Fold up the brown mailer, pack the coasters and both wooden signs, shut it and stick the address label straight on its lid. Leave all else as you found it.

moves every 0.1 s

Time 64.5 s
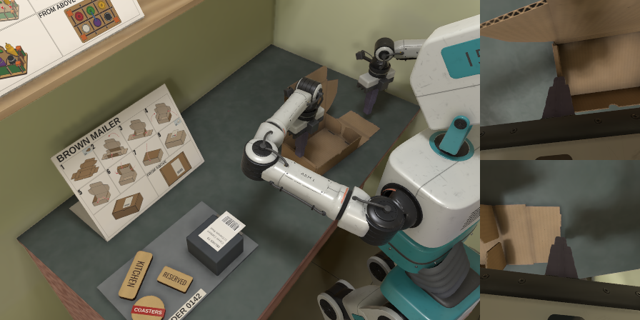C547 R618772563500600500585500553000e689692543 L549764501500600501574500567000e513698436

R513518514501480500500
R503506505
hold
R499501501
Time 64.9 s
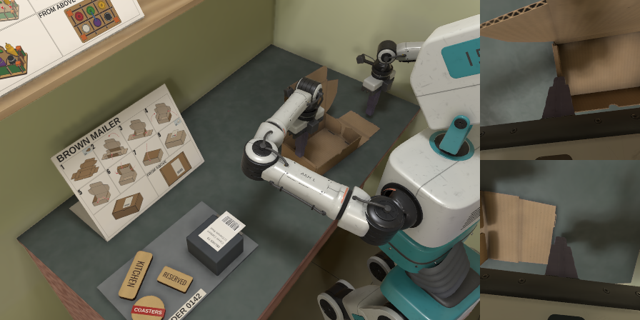C547 R622776567500600500574500567000e691693543 L549764501500600501574500567000e513698436

hold
hold
hold
R499502502
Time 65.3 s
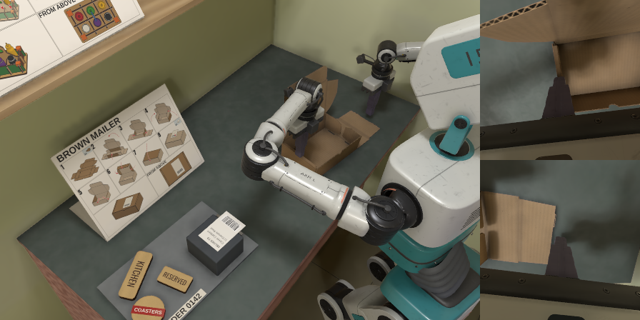C547 R622776567500600501574500567000e691693543 L549764501500600501574500567000e513698436

hold
hold
hold
R498512500
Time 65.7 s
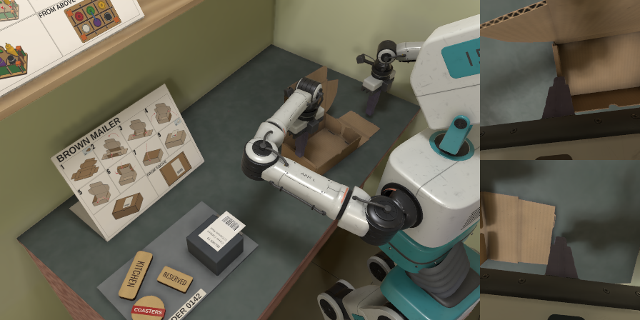C547 R622777567500600501574500567000e691693543 L549764501500600501574500567000e513698436

R496521499
R494516497
R492506496
R493496497
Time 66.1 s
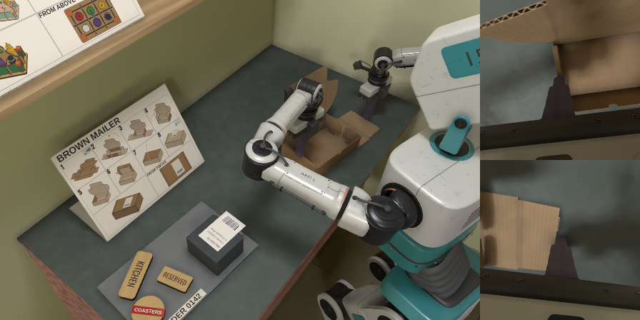C547 R620782566500600501574499567000e689695544 L549764501500600501574500567000e513698436

R495490498
R494485497
R493483496
R490480493
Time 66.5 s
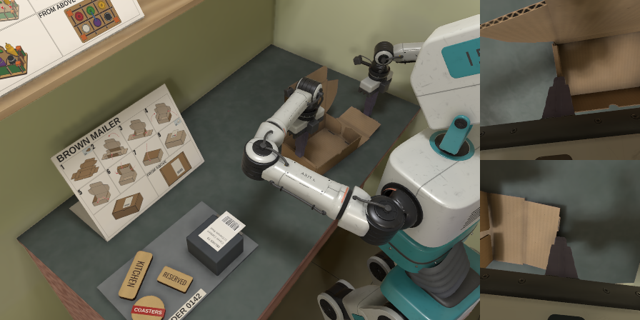C547 R619775565501600501574499567000e689693543 L549764501500600500574500567000e513698436

R487479490
R483482487
R480486484
R479495483e486492499
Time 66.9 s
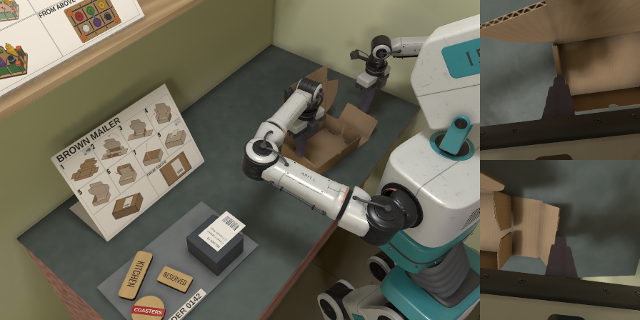C547 R613767559500600501574499567000e685689543 L549764501500600501574500567000e513698436

R479504483
R481501485
R482494486 L499516500
R481486485
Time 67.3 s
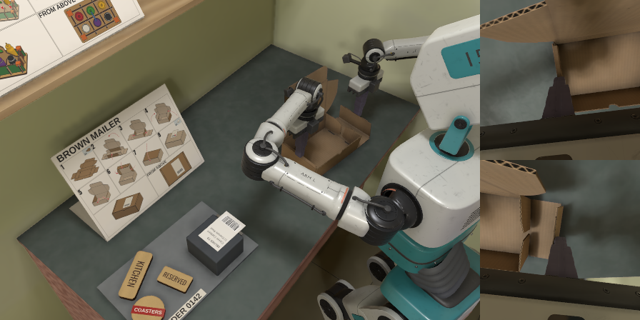C547 R605765552500600501574499567000e679687542 L549764501500600501574500567000e513698436

R480482484498500501500
R477483482496500504500
R474486479494499506500
R473493478493500507500
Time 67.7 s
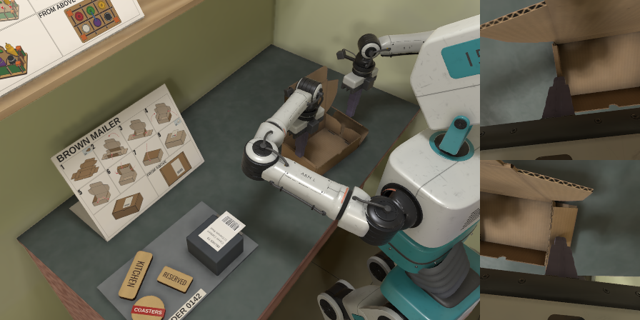C547 R595758543494600495574508567000e674685542 L549764501500600501574500567000e513698436

R474501479493500508500e494503501
R478508483493500507500
R483513487494500506500
R487517491494500506500
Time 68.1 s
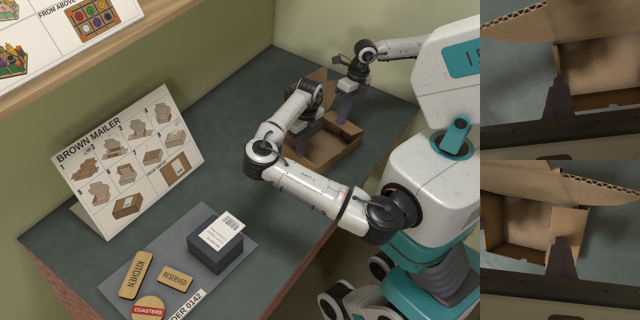C547 R586761535484598485572522565000e672687542 L549764501500600501574500567000e513698436

R490517494494500507500
R494517497493500508500
R497517499492500509500
R500516502491500510500
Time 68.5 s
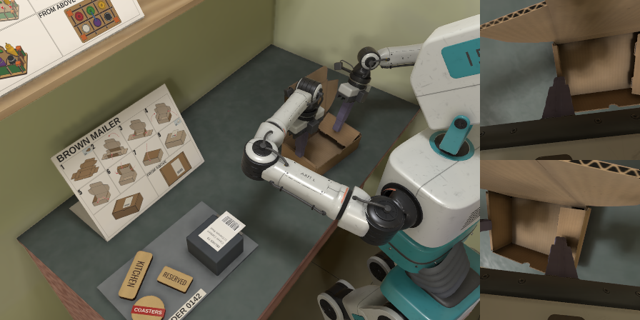C547 R584767533471592475568538562000e676695544 L549764501500600501574500567000e513698436

R502514504491500510500
R503512504493500507500
R502510503495500504500
hold
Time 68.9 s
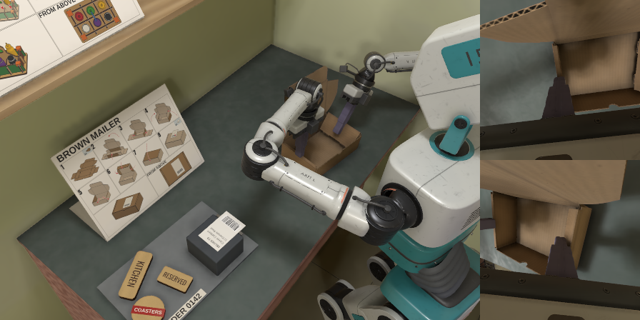C547 R585770534463587467564550558000e683702545 L549764501500600501574500567000e513698436

hold
hold
R502507503504500495500
R503509504509500490500
